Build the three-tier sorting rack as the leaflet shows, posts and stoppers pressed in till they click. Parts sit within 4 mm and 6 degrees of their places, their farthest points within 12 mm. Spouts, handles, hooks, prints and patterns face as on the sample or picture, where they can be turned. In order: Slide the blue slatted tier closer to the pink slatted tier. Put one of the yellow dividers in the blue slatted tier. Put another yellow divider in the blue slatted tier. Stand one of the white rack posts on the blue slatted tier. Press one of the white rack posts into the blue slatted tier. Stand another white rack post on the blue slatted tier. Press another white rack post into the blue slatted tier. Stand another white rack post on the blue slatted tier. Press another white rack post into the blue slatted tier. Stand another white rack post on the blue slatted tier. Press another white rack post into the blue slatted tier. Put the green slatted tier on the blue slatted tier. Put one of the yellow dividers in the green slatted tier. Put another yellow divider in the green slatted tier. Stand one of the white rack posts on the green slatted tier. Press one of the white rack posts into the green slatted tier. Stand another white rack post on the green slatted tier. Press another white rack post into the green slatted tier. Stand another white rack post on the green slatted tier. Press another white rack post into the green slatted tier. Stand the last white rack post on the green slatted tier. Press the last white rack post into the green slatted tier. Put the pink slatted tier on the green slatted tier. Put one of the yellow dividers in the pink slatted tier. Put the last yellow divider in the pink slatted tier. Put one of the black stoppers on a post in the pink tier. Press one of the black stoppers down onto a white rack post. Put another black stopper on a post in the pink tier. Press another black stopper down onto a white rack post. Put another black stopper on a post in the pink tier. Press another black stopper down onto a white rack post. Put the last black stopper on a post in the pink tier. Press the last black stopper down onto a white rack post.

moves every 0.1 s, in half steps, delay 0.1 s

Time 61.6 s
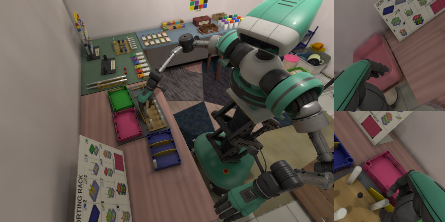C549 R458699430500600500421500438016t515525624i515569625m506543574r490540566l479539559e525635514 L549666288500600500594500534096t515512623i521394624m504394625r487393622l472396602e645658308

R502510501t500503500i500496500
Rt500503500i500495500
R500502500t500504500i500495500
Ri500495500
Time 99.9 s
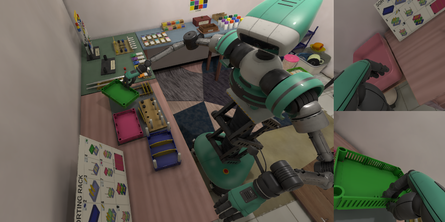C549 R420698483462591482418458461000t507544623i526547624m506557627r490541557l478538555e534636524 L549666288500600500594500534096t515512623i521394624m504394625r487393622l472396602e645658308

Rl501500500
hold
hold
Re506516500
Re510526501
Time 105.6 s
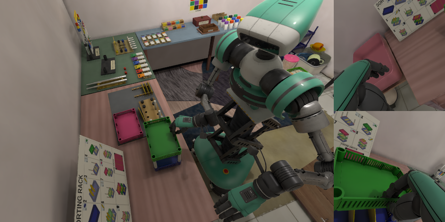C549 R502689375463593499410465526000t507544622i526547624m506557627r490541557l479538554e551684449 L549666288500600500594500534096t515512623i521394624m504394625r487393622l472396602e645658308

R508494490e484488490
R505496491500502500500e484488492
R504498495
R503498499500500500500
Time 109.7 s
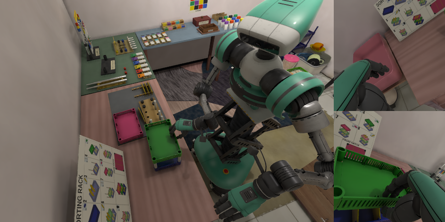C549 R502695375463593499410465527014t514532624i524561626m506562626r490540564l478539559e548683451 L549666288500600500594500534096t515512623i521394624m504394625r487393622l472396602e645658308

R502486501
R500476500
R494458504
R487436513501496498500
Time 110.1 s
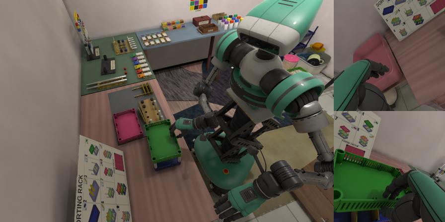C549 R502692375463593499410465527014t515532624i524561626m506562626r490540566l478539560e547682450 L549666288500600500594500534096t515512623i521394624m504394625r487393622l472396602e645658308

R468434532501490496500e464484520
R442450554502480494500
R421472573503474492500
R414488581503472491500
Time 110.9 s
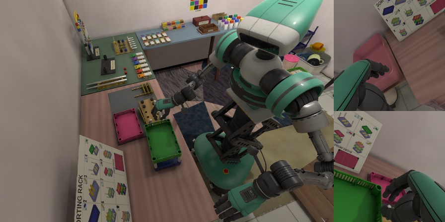C549 R479679397474596493404474499014t515532624i524561626m506562626r490540566l478539560e537678474 L549666288500600500594500534096t515512623i521394624m504394625r487393622l472396602e645658308

R420534574504474493500
R423546571504474493500
R426556568506476494500
R426560568506476494500
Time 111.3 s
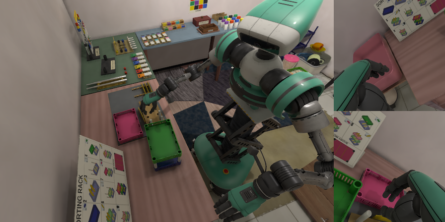C549 R462685412480598492404479480014t515532624i524561626m506562626r490540566l478539560e536674489 L549666288500600500594500534096t515512623i521394624m504394625r487393622l472396602e645658308

R430558565506476496500
R435554561506478496500
R448544548503484497500
R463530534503490497500
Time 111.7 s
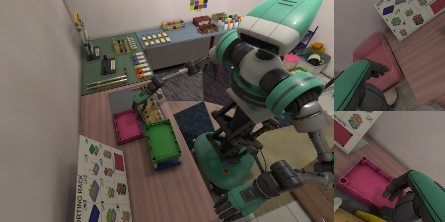C549 R448697425486599494408484463014t515532624i524561626m506562626r490540566l478539560e535670497 L549666288500600500594500534096t515512623i521394624m504394625r487393622l472396602e645658308

R481518519503494499500
R494508506
hold
hold
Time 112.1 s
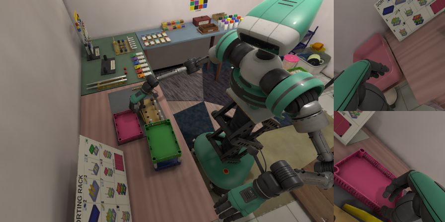C549 R443701430487599495410486458014t515532624i524561626m506562626r490540566l478539560e534669498 L549666288500600500594500534096t515512623i521394624m504394625r487393622l472396602e645658308

hold
R508508503
R513518506
R520532511499498497500
R523538512
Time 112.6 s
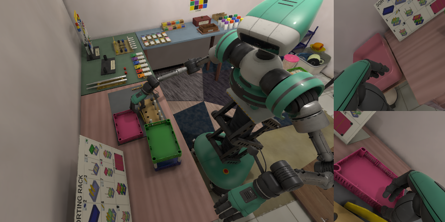C549 R444703430487599495410486458014t515532624i524561626m506562626r490540566l478539560e535670499 L549666288500600500594500534096t515512623i521394624m504394625r487393622l472396602e645658308

R518540510
R509536505
R502530501
R503526499
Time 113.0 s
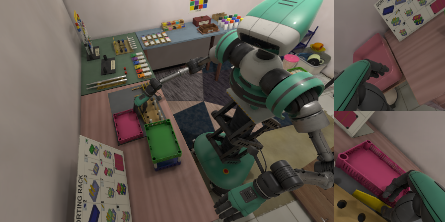C549 R447711432488599494410487458014t515532624i524561626m506562626r490540566l478539560e539671501 L549666288500600500594500534096t515512623i521394624m504394625r487393622l472396602e645658308

R501514498
R500504500
hold
hold
hold
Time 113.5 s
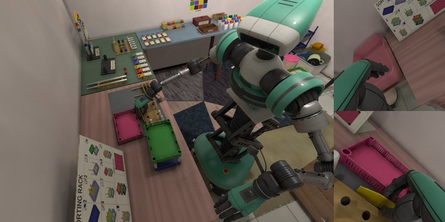C549 R447714432488599494410487458014t515532624i524561626m506562626r490540566l478539560e539672501 L549666288500600500594500534096t515512623i521394624m504394625r487393622l472396602e645658308

R500500500t500503500i500496500m500497500
Rt500505500i500494500m500494500
R500502500t500505500i500494500
Rt500505500i500493500m500494500
Rt500505500i500494500m500494500
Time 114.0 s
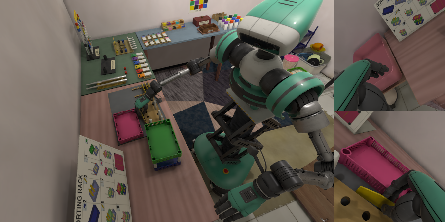C549 R447715432488599494410487458002t515538624i524555626m506555626r490540566l478539560e539672501 L549666288500600500594500534096t515512623i521394624m504394625r487393622l472396602e645658308

Rt500505500
Rt500504498i499496498m500499498
Rt501508496i498495497m500498497r500501498l501501498
Rt501511496i498495498m500496497r500500497
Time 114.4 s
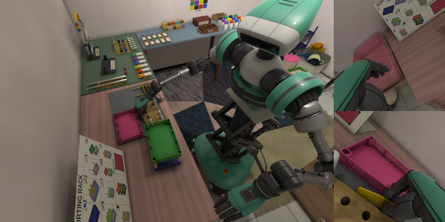C549 R447715432488599494410487458000t515538625i524552626m506553626r490540566l478539560e539672501 L549666288500600500594500534096t515512623i521394624m504394625r487393622l472396602e645658308

R500500500l501500497
R500498500r500500497l500500497
R500486500r500500497
R500470500r500500497l500500498
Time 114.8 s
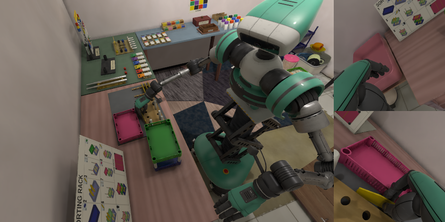C549 R447715432489599494410487458000t515539624i523552626m506554625r491540562l479540556e539672501 L549666288500600500594500534096t515512623i521394624m504394625r487393622l472396602e645658308

R500440500i499494498r499500497l501501498
R501416498
R503396497500498500500t502509497r500501497l500501498e475468513
R507390492501494498500
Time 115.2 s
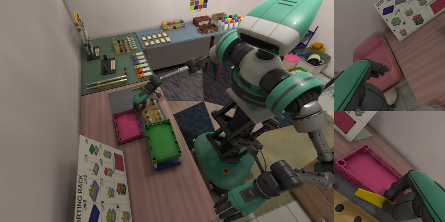C549 R447701432488599494410487458000t515539624i524552626m506554625r490540559l479540554e537670502 L549666288500600500594500534096t515512623i521394624m504394625r487393622l472396602e645658308

R516400478501482498500
R525414464501470498500i499495498r499501499l500501498
R530434455503464499500
R534450450503462499500
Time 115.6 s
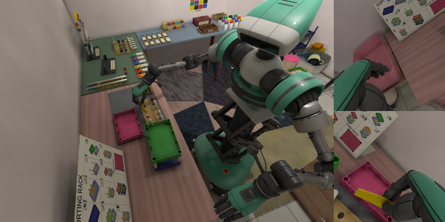C549 R451682427490599493418488445000t515539624i524552626m506553625r490541557l478541551e532664503 L549666288500600500594500534096t515512623i521394624m504394625r487393622l472396602e645658308

R534464448501462498500r500502499
R534470450501460498500
R534480450501460498500
R534490450501462498500
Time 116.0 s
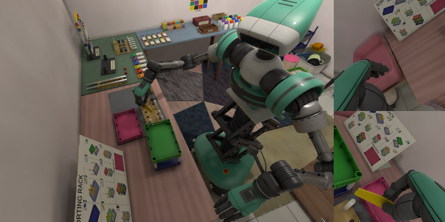C549 R458674416493599492436489424000t515539624i524552626m506553625r490543556l478542551e528661499 L549666288500600500594500534096t515512623i521394624m504394625r487393622l472396602e645658308

R534498450503462499500
R534500450503462499500
R534498450500462500500
R534498448500460500500
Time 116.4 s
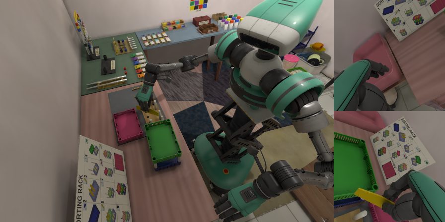C549 R465674406496600492459491409000t515539624i524552626m506553625r490543556l478542551e525660493 L549666288500600500594500534096t515512623i521394624m504394625r487393622l472396602e645658308

R534498450503460499500
R534500450503462499500
R534502450502462501500
R534502448502462501500
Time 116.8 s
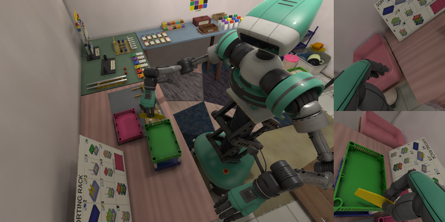C549 R473674394498600492489492401000t515539624i524552626m506553625r490543556l478542551e521659483 L549666288500600500594500534096t515512623i521394624m504394625r487393622l472396602e645658308

R536502449502462501500
R534506450500462500500
R533514452500462500500
R532520454502466501500
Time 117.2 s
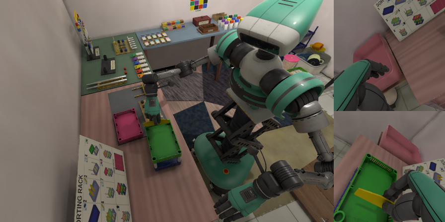C549 R480675385500600493514493401000t515539624i524552626m506553625r490543556l478542551e520658476 L549666288500600500594500534096t515512623i521394624m504394625r487393622l472396602e645658308

R521526469502478501500
R509526486500490500500
R503518499
hold
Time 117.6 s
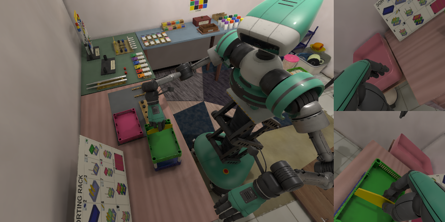C549 R483680380500600494527494404000t515539624i524552626m506553625r490543556l478542551e519659469 L549666287500600500594500534096t515512623i521394624m504394625r487393622l472396602e645658308

R500500500500500500500t502510496
hold
hold
R499498502498504499500
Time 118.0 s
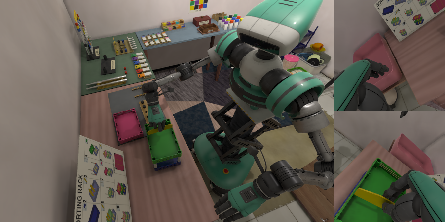C549 R483681379500600494527494404000t515539624i524552626m506553625r490543556l478542551e520659469 L549666288500600500594500534096t515512623i521394624m504394625r487393622l472396602e645658308

R497498503495510496500
R495500503493512496500
R496500501495512496500
hold
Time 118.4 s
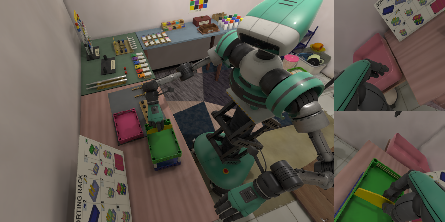C549 R483680380502600490521490403000t515539624i524552626m506553625r490543556l478542551e520660470 L549666288500600500594500534096t515512623i521394624m504394625r487393622l472396602e645658308

R499498502498502499500
hold
hold
R503502499499500497500
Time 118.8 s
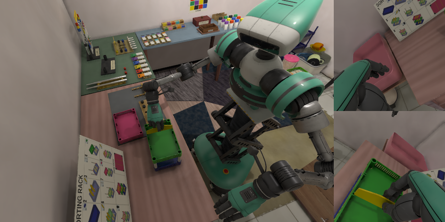C549 R482680380502599489519489402000t515539624i524552626m506553625r490543556l478542551e521661471 L549666288500600500594500534096t515512623i521394624m504394625r487393622l472396602e645658308

R503506499497500497500
R501508498
R501508498
R501506496
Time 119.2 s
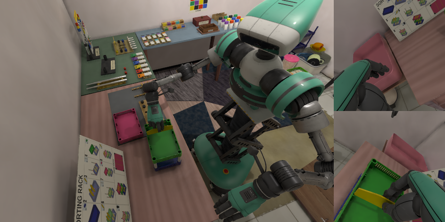C549 R483682379504599488519487403000t515539624i524552626m506553625r490543556l478542551e521662471 L549666288500600500594500534096t515512623i521394624m504394625r487393622l472396602e645658308

R501506496
R501506498
R501506498
R501510498
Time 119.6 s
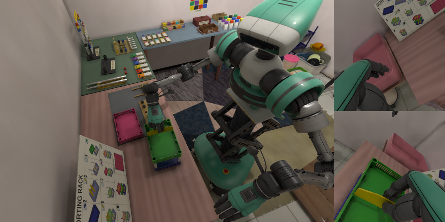C549 R483683379504599488519487403000t515539624i524552626m506553625r490543556l478542551e522662471 L549666288500600500594500534096t515512623i521394624m504394625r487393622l472396602e645658308

R503512499
hold
R500502500
hold
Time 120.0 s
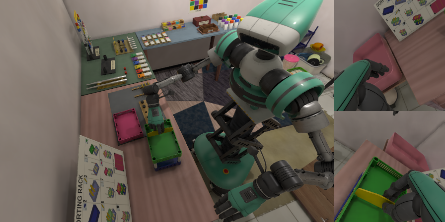C549 R483685378504599488519487403000t515539624i524552626m506553625r490543556l478542551e522663471 L549666288500600500594500534096t515512623i521394624m504394625r487393622l472396602e645658308

hold
R500504500
R500512500
R500518500
R500520500501498498500
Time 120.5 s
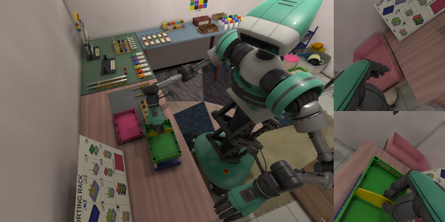C549 R483686378504599488519487403000t515539624i524552626m506553625r490543556l478542551e522663471 L549666288500600500594500534096t515512623i521394624m504394625r487393622l472396602e645658308

R500520500
R502516501
hold
R500502500
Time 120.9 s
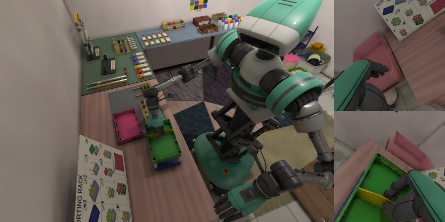C549 R483690378505599488520487403000t515539624i524552626m506553625r490543556l478542551e523664470 L549666288500600500594500534096t515512623i521394624m504394625r487393622l472396602e645658308

hold
hold
R500498500t502508498i499496499m500497499
R500496500t501503499i500499499m500499499
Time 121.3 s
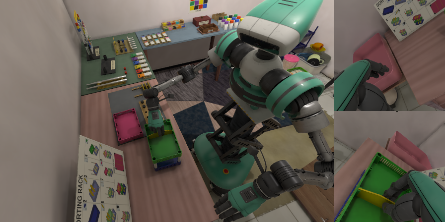C549 R483690378505599488520487403000t515539624i524552626m506553625r490543556l478542551e523664470 L549666288500600500594500534096t515512623i521394624m504394625r487393622l472396602e645658308

Rt500499500i500501500m500501500
R500494500t500499500m500501500
R502484501t500498500i500502500m500502500
R498470506500502500500t500498500i500502500m500503500
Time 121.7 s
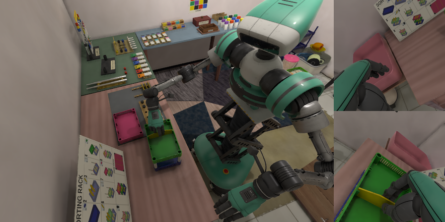C549 R483690378505599488520488403002t515537624i525553626m507555625r490543556l478542551e523664470 L549666288500600500594500534096t515512623i521394624m504394625r487393622l472396602e645658308

R491458527500510500500t500497500i500503500m500503500
R483452551500518500500t500498500i499506500m500503500r500498504l500499503
R471464581502526501500t500499500
R464478600503532499500i500503500l501497504
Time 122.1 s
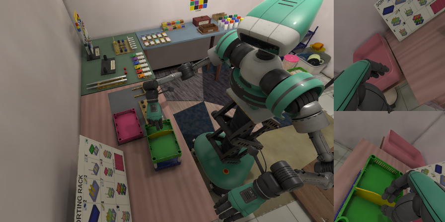C549 R481681385503599488511488401009t515535624i524558626m507559625r490542558l478541552e522663475 L549666287500600500594500534096t515512623i521394624m504394625r487393622l472396602e645658308

R459492609503538499500r500499505l501499505
R461500609502538501500l500500503
R462512607502536501500r500499505l500500503
R462518607502536501500r500500502
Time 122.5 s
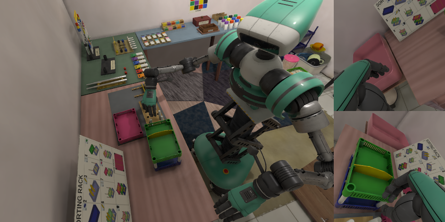C549 R471680410500599489482489402010t515534624i524560626m507559625r490540564l478540557e528663496 L549666288500600500594500534096t515512623i521394624m504394625r487393622l472396602e645658308

R460524605503536499500r500500502e534490575
R460526605504536499500l501500501
R460526605504536501500
R460526605502536501500l500500501
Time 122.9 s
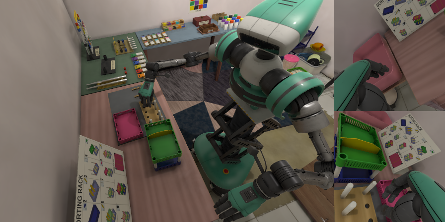C549 R464685429498600491460491409010t515534624i524560626m507559625r490540566l479539559e533662507 L549666288500600500594500534096t515512623i521394624m504394625r487393622l472396602e645658308

R462526606502536501500
R462526606503538499500
R460526605503538499500
R460526605503536499500
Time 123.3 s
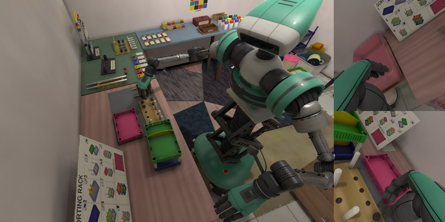C549 R456690451496600493438492422010t515534624i524560626m507559625r490540566l478539559e540659518 L549666288500600500594500534096t515512623i521394624m504394625r487393622l472396602e645658308

R460526605504536499500
R460526605504536499500
R460526605502536501500
R463526604502536501500
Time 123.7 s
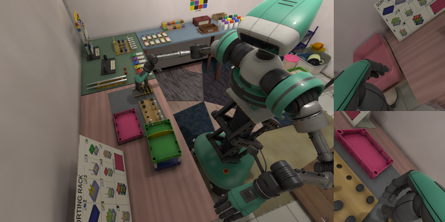C549 R447697476495600495418494443010t515534624i524560626m507559625r490540566l478539559e545656524 L549666288500600500594500534096t515512623i521394624m504394625r487393622l472396602e645658308

R465524598503534499500
R469520587503530499500
R475514563502522501500
R485508539502514501500
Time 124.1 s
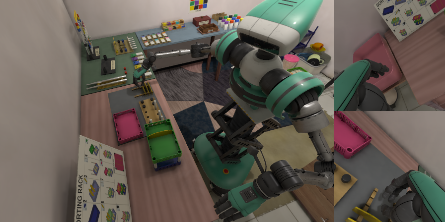C549 R441701492495600497408495461010t515534624i524560626m507559625r490540566l478539559e546655525 L549666288500600500594500534096t515512623i521394624m504394625r487393622l472396602e645658308

R494504519
hold
hold
R501500498
hold
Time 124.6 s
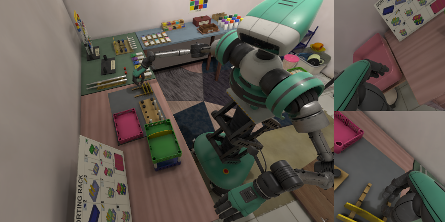C549 R439702496495600498407495464010t515534624i524560626m507559625r490540566l478539559e546655525 L549666288500600500594500534096t515512623i521394624m504394625r487393622l472396602e645658308

hold
hold
R501500498
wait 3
R504504501501502496500
R505508504504502489500
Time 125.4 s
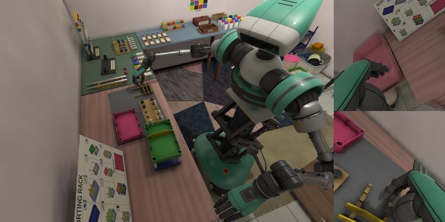C549 R439702496495600498407495464010t515534624i524560626m507559625r490540566l478539559e546655525 L549666288500600500594500534096t515512623i521394624m504394625r487393622l472396602e645658308

R509516505506502481500
R512522508508500475500
R516530510511500472500
R515532507511500472500
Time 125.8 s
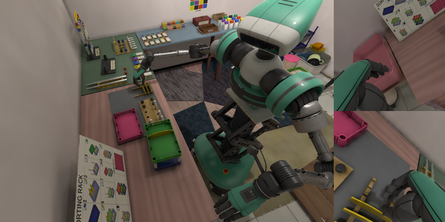C549 R442705497507600502406507465010t515534624i524560626m507559625r490540566l478539559e542655522 L549666288500600500594500534096t515512623i521394624m504394625r487393622l472396602e645658308

R509532503506502481500
R504530501
R502526501501500498500
R499520502
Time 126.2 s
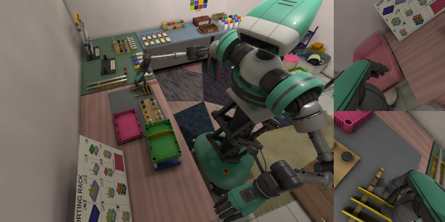C549 R444712498521598507408522467010t515534624i524560626m507559625r490540566l478539559e538656518 L549666288500600500594500534096t515512623i521394624m504394625r487393622l472396602e645658308

R500510500
R500504500
hold
hold
